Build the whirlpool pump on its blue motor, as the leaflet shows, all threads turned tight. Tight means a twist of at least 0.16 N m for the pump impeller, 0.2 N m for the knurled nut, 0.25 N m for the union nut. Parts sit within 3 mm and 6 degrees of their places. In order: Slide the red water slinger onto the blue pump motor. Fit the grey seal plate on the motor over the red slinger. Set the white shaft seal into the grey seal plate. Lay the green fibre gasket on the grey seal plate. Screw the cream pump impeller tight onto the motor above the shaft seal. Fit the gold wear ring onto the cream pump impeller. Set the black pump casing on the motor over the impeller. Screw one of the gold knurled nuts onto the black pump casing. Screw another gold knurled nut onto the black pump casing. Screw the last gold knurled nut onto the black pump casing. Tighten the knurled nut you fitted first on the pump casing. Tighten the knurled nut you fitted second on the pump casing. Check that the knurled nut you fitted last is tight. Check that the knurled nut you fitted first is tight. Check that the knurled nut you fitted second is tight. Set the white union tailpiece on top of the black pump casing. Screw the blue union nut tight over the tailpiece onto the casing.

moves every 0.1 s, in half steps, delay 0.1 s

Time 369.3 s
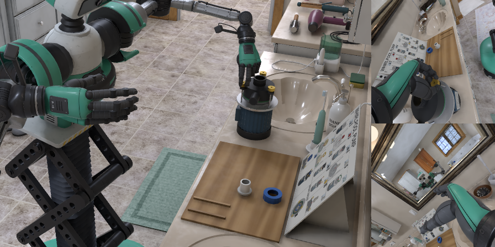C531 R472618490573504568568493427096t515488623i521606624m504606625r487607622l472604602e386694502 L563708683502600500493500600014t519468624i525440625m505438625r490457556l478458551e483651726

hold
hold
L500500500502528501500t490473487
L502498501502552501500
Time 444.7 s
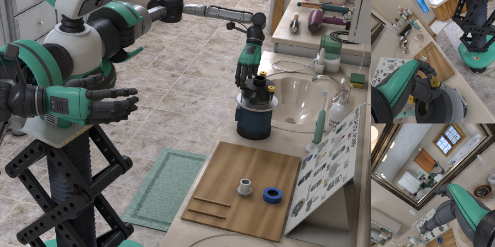C531 R472618490573504568568493427096t515488623i521606624m504606625r487607622l472604602e386694502 L563708684501600498534501594036t517477624i524427626m506426625r490459562l478459555e494655721

Li500501500r500500502l501501503
hold
Lr500500501l500500502
L500496500
L500482500
L502466501500498500500
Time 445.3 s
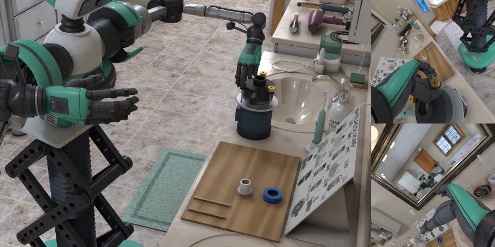C531 R472618490573504568568493427096t515488623i521606624m504606625r487607622l472604602e386694502 L563708683501600498534501594035t516478624i524429626m506428625r490460566l479461559e494655721

L508456508500486500500
L515458515502474501500
L519470521500466500500
L522484525500462500500
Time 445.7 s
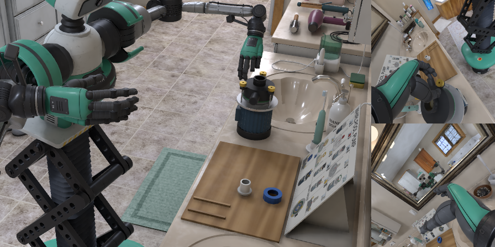C531 R472618490573504568568493427096t515488623i521606624m504606625r487607622l472604602e386694502 L565699685501600499523501597035t516478624i524429626m506428625r490460566l479461560e493654722

L522492525500460500500
L523496523500460500500
L523500523500460500500
L522500525500460500500e485508509
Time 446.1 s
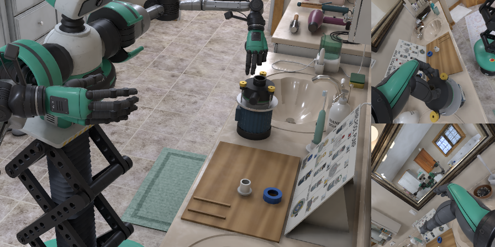C531 R472618490573504568568493427096t515488623i521606624m504606625r487607622l472604602e386694502 L570698690501600498495502600035t516478624i524429626m506428625r490460566l479461560e490654723

L522500525500460500500
L522500525500460500500
L523498523501462498500
L521500522501462498500
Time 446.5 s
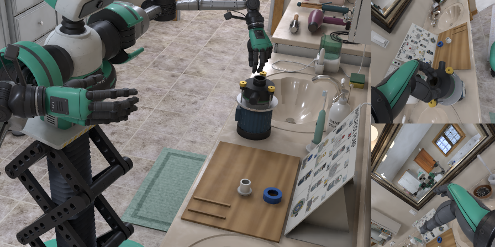C531 R472618490573504568568493427096t515488623i521606624m504606625r487607622l472604602e386694501 L574698695500600498470502595035t516478624i524429626m506428625r490460566l479461560e488655724

L520500524500460500500
L522500525500460500500
L523500523500460500500
L523500523500460500500
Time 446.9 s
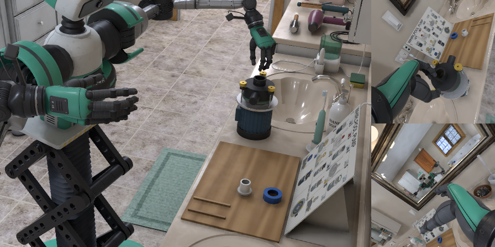C531 R472618490573504568568493427096t515488623i521606624m504606625r487607622l472604602e386694501 L579698700501600498445502584035t516478624i524429626m506428625r490460566l479461560e485655726

Re499500502 L522502525501462498500e489506504
L519508521501466498500
L515518515500474500500
L509528510500482500500
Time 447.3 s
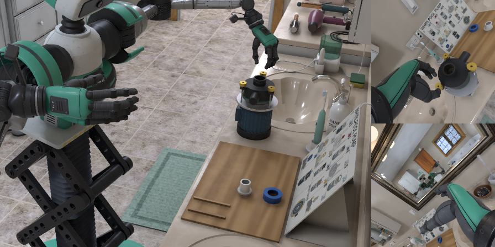C531 R472618490573504568568493427096t515488623i521606624m504606625r487607622l472604602e386694502 L583699705501600498423502564035t516478624i524429626m506428625r490460566l479461560e483655726

L505520504
hold
hold
hold
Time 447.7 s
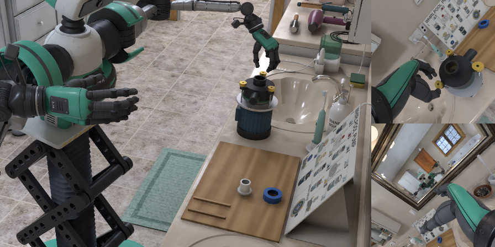C531 R472618490573504568568493427096t515488623i521606624m504606625r487607622l472604602e386694501 L584703706501600498420502560035t516478624i524429626m506428625r490460566l479461560e483655726

L497512501502500501500
L498524499503500499500
L500528500
L500522500
L500514500
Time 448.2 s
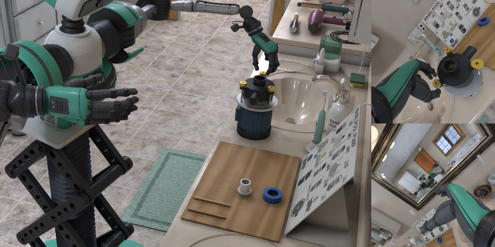C531 R472618490573504568568493427096t515488623i521606624m504606625r487607622l472604602e386694501 L584706706502600500420501560035t516478624i524429626m506428625r490460566l479461560e483656727

hold
hold
hold
Lt499496501i500506500m500504501
hold
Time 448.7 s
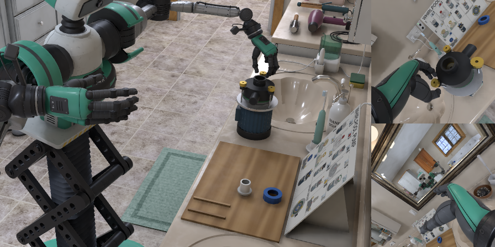C531 R472618490573504568568493427096t515488623i521606624m504606625r487607622l472604602e386694501 L584708706502600500420502560033t516478624i524430626m506429625r490460566l479461560e483656727

Li500506500m500505500
Lt500495500i500506500m500506500
Lt500494500i500506500m500506500
Lt500494500i500506500m500506500
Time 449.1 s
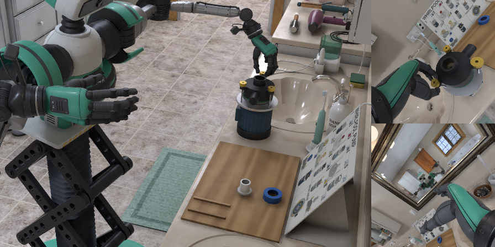C531 R472618490573504568568493427096t515488623i521606624m504606625r487607622l472604602e386694501 L584708706502600500420502560022t515473625i524437626m506434626r490460566l479461560e483656727

Lt500494499i500501499m500500499
Lt501488496i498507497m500507497r500500499l500500499
Lt502476491i497513495m499513494r500500497l501500497
Lt503468486i497518493m499518492
L499498502502504501500t503469487r500500497l501499497
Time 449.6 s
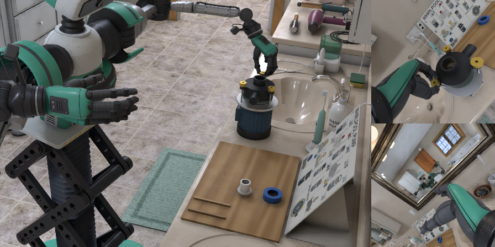C531 R472618490573504568568493427096t515488623i521606624m504606625r487607622l472604602e386694501 L584708706502600500420502560016t515469624i524439625m506436626r490460564l479461558e483656727

L499498502502512501500r500500497l501500498
L499498502500528500500r500500497l500500498
L499498502500544500500r500500497l500500498
L500496500500544500500
